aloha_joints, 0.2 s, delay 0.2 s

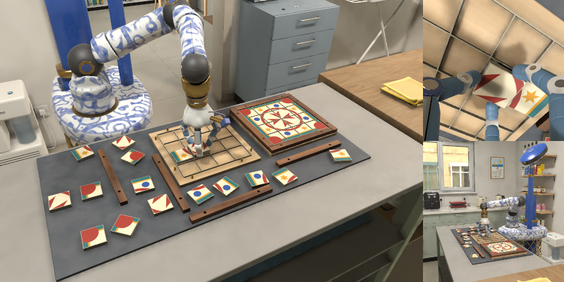R joints -82 66 -87 106 70 82 69, 451 228 47, 1 5 -100, -1 -100 -5, 49, tips 0 -26 146, 32 16 147, -31 16 147. Torso joints 520. Base. Camera 1181 -119 680, -70 37 -61, 46 89 1
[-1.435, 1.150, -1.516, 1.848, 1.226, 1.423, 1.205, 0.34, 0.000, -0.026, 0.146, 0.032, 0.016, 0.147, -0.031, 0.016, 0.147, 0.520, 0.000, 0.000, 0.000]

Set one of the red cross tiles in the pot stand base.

[-1.432, 1.157, -1.502, 1.855, 1.237, 1.409, 1.199, 0.37, 0.000, -0.029, 0.146, 0.034, 0.017, 0.147, -0.033, 0.016, 0.147, 0.520, 0.000, 0.000, 0.000]
